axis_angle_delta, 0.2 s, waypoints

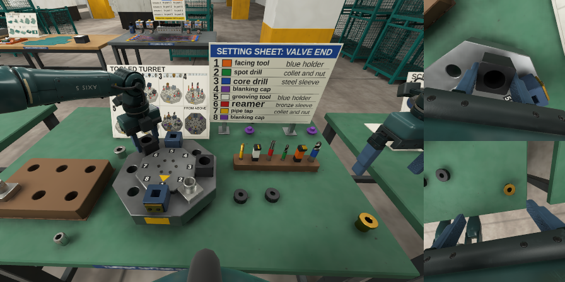R 352 -370 224, 0 0 -100, 0 -100 0, 110. L 570 195 113, 0 0 -100, 67 -74 0, 52. Base. Head -2 40. Camera 115 -2 506, 76 -2 -65, -3 -100 0

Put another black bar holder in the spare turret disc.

right position: 0.0 0.0 0.1
left position: 0.0 0.0 -0.7; rotation: 0.15 0.12 -0.98 0.7; gripper: 6.5
base: 0.0 0.0 -0.1
head: 0.4 -0.8
